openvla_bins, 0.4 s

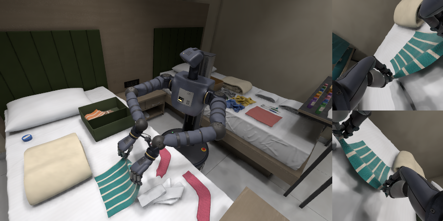R -243 277 937, -18 81 56, -74 27 -62, 0, tips 15 40 125, 21 53 126, 2 50 126, -13 47 122, -28 49 109. L -141 351 789, -5 94 33, 85 -13 50, 0, tips 15 -41 125, 22 -55 127, 5 -53 125, -13 -47 121, -28 -49 109. Base. Camera 1437, 7 -83 -56

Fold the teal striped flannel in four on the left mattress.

117 101 117 132 116 133 0 128 128 128 128 128 128 128 128 128 128 128 128 128 128 128 126 113 120 131 130 135 0 128 128 128 128 128 128 128 128 128 128 128 128 128 128 128 128 128 128
